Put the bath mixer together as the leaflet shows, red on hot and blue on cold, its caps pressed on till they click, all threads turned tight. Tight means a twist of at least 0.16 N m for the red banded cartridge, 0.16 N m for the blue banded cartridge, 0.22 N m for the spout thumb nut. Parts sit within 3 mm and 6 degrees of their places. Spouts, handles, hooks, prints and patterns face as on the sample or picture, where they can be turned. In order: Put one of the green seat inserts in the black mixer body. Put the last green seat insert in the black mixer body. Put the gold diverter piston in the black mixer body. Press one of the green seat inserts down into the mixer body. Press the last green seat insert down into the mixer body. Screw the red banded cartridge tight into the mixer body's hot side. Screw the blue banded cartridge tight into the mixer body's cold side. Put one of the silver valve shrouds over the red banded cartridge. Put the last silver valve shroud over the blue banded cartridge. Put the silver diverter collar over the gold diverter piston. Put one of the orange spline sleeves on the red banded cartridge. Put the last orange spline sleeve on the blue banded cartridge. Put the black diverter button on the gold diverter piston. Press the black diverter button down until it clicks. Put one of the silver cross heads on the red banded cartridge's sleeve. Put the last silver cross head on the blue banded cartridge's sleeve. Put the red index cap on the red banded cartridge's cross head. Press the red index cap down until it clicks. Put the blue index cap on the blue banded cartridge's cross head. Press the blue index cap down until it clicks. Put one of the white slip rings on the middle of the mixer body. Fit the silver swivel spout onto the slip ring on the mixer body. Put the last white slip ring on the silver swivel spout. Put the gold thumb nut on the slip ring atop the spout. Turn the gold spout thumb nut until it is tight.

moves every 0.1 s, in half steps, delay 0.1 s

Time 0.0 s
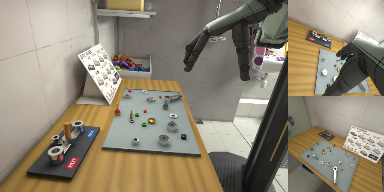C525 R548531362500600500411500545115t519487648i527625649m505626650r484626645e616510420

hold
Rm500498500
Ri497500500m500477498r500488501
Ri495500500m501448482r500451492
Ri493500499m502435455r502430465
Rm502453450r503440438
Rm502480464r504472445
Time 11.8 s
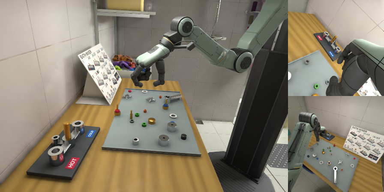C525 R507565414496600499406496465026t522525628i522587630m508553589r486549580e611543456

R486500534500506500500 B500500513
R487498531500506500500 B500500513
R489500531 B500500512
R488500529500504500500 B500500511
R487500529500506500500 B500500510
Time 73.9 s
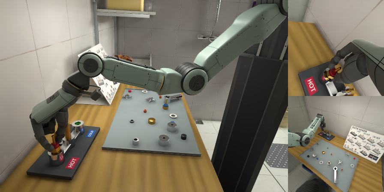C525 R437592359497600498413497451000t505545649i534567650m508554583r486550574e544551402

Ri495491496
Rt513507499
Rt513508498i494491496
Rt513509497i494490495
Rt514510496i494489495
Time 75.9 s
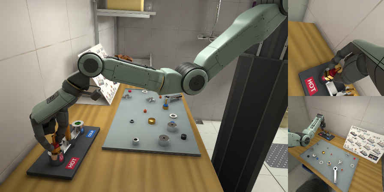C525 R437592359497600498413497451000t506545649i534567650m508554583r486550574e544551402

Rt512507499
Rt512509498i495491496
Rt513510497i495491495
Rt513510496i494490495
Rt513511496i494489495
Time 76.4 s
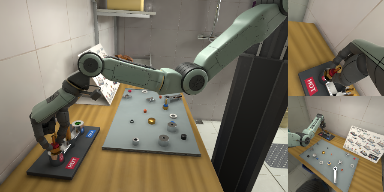C525 R437592359497600498413497451002t510541649i530570651m508554583r486550574e544550402

Rt512512496
Rt511514496i497487496
Rt504500500i497501500
Rt503497500i499503500
Rt501495500i500504500
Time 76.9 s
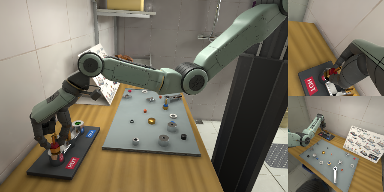C525 R437592359497600498413497451008t518537649i521574651m508554583r486550574e544550402

Rt498497500i503503500
Rt491500500i508500500
Rt486505500i513496500
Rt486508500i513492500
Rt493509499i507492499
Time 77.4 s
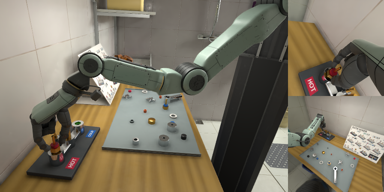C525 R437592359497600498413497451009t508536649i532575651m508554583r486550574e544551402

Rt502510499i499490498
Rt509512499i494487497
Rt511512498i493487496
Rt512508499i495491497
Rt512507499
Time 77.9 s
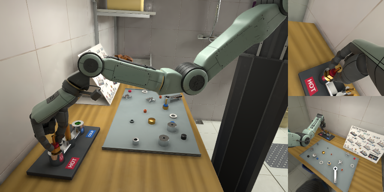C525 R437592359497600498413497451000t506545649i533567650m508554583r486550574e544551402

Rt513508498i496491496
Rt513509498i495491496
Rt513509497i494490495
Rt513510496i493489495
Rt513512496
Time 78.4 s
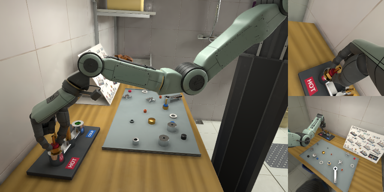C525 R437592359497600498413497451002t511541649i530570651m508554583r486550574e544551402

Rt512513496i496488496
hold
Rt504498500i498502500
Rt502495500i499505500
Rt500496500i501504500
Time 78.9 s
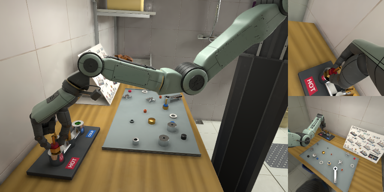C525 R437592359497600498413497451008t518537649i521574651m508554583r486550574e544550403

Rt494498500i506502500
Rt488503500i511497500
Rt485507500i513493500
Rt490509499i510492499
Rt498510499i502491498
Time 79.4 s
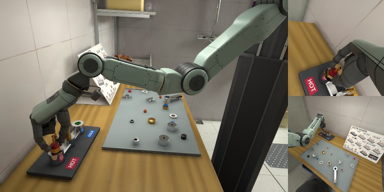C525 R437592359497600498413497451007t505538649i534573651m508554583r486550574e544551402

Rt507512499i496489497
Rt511513498i493487496
Rt512508500i495491498
Rt511506499i495491497
Rt511506499i495492497
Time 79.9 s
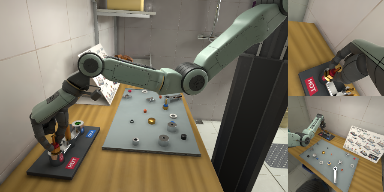C525 R437592359497600498413497451000t507546648i533567650m508554583r486550574e544551402

Rt512508498i495491496
Rt512509497i494490495
Rt513510496i494490495
Rt513511496i495489495
Rt512513496i496488496
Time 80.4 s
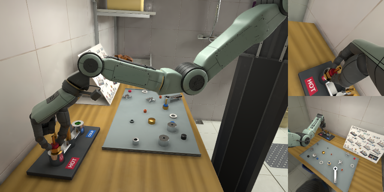C525 R437592359497600498413497451005t513539649i526572650m508554583r486550574e544550402

hold
Rt503499500i497501500
Rt502496500i499504500
Rt501495500i500504500
Rt497497500i504503500
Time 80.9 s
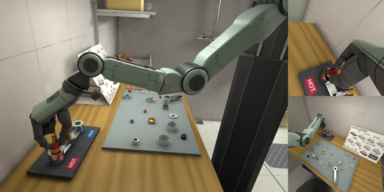C525 R437592359497600498413497451009t518536649i521575651m508554583r486550574e544550402

Rt490501500i510499500
Rt486506500i514495500
Rt487508499i512492499
Rt494509499i505492499
Rt504511499i498490498
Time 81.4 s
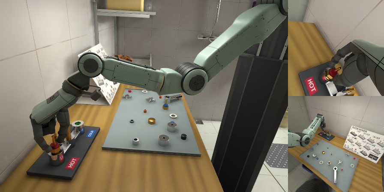C525 R437592359497600498413497451004t504540649i536571650m508554583r486550574e544551402

Rt510513499i493487497
Rt513508500i494490497
hold
Rt512508499
Rt512508498i495491496
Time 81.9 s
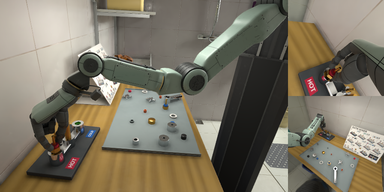C525 R437592359497600498413497451000t507543649i533568650m508554583r486550574e544551402

Rt513509497i494491495
Rt513509496i493490495
Rt513511496i494489495
Rt512512496i495488496
Rt511514496
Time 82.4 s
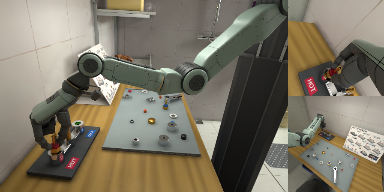C525 R437592359497600498413497451005t514539649i525572650m508554583r486550574e544551402

Rt504500500i497501500
Rt502497500i499502500
Rt501495500i499504500
Rt499497500i502503500
Rt493499500i507501500
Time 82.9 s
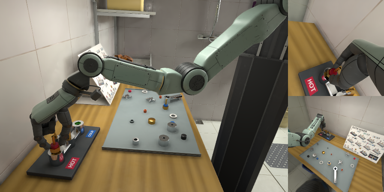C525 R437592359497600498413497451011t519534649i521576651m508554583r486550574e544550402

Rt487504500i512497500
Rt486508500i514493500
Rt491509499i509492499
Rt500510499i501490498
Rt508512499i494488497
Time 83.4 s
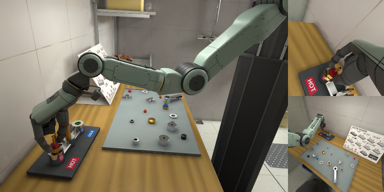C525 R437592359497600498413497451001t503542649i537570650m508554583r486550574e544551402

Rt511512498i493487496
Rt512507499i495491497
Rt512507499
Rt512507499i495492497
Rt513508498i494491496
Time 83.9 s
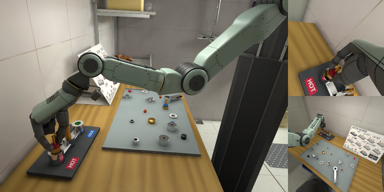C525 R437592359497600498413497451000t507543649i533567650m508554583r486550574e544551402

Rt513509497i493491495
Rt513510496i494490495
Rt513512496i495489495
Rt512513496
Ri499487496
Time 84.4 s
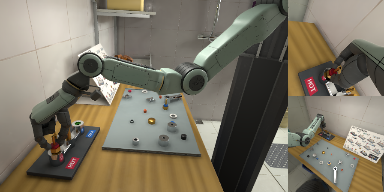C525 R437592359497600498413497451005t514539649i525572650m508554583r486550574e544551402

Rt503498500i498501500
Rt502495500i499504500
Rt500495500i500504500
Rt496498500i505502500
Rt489502500i510498500
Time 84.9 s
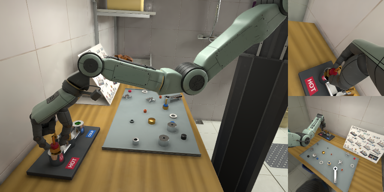C525 R437592359497600498413497451013t519534649i522577650m508554583r486550574e544550402

Rt485507500i513494500
Rt487508500i511493500
Rt496509499i504492499
Rt506511499i497489498
Rt511513498i493486496
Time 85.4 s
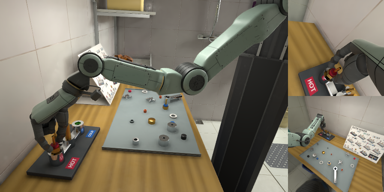C525 R437592359497600498413497451000t504543649i536568650m508554583r486550574e544551402

Rt512508500i494491497
hold
Rt512507499
Rt512508498i495491496
Rt513509497i494491496
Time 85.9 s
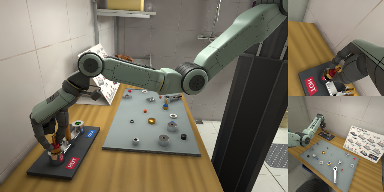C525 R437592359497600498413497451000t507543649i532568651m508554583r486550574e544551402

Rt513510496i494490495
Rt513511496i495489495
Rt513513496i496488495
hold
Rt505499500i497501500
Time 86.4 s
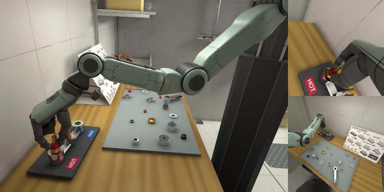C525 R437592359497600498413497451006t516538649i523573650m508554583r486550574e544551402

Rt503496500i499503500
Rt502495500i500504500
Rt499497500i503503500
Rt491500500i508500500
Rt486505500i512496500
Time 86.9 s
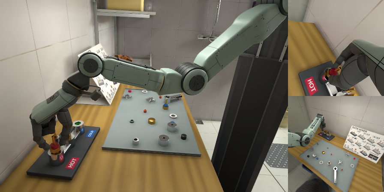C525 R437592359497600498413497451013t519534649i522577650m508554583r486550574e544551402

Rt486508500i513492500
Rt493509499i507492499
Rt502510499i500490498
Rt509512499i494487497
Rt511512498i493487496
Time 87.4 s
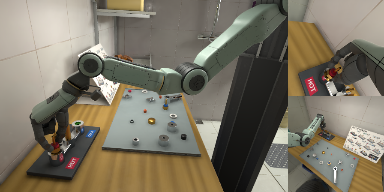C525 R437592359497600498413497451000t504543649i536568650m508554583r486550574e544551402

Rt512507499i495491497
Ri495492497
Rt512507498i495492496
Rt512509498i494491496
Rt513510497i494490495
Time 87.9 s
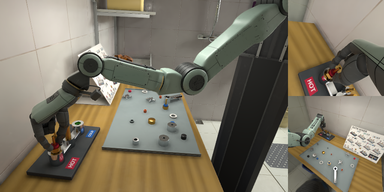C525 R437592359497600498413497451001t509542649i531569651m508554583r486550574e544550402

Ri494489495
Rt512512496i495488495
Rt511513496i496488496
hold
Rt503498500i498502500
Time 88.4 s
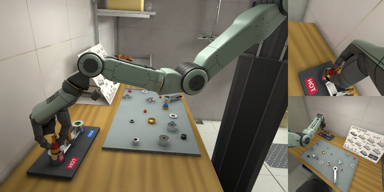C525 R437592359497600498413497451006t517538649i522573650m508554583r486550574e544550402

Rt501495500i500505500
Rt500496499i502504499
Rt494498500i506502500
Rt488503500i511497500
Rt485507500i513493500
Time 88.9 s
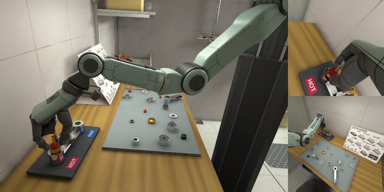C525 R437592359497600498413497451013t515534649i525577650m508554583r486550574e544551402

Rt490509500i510492500
Rt499509499i503491499
Rt507512499i496489498
Rt511513498i493487496
Rt512508500i495491497
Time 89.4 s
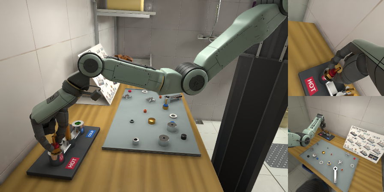C525 R437592359497600498413497451000t506544649i535567650m508554583r486550574e544551402

Rt512507499i495491497
Ri495491496
Rt512508498i494491496
Rt512509497i494490495
Rt513511496i494490495
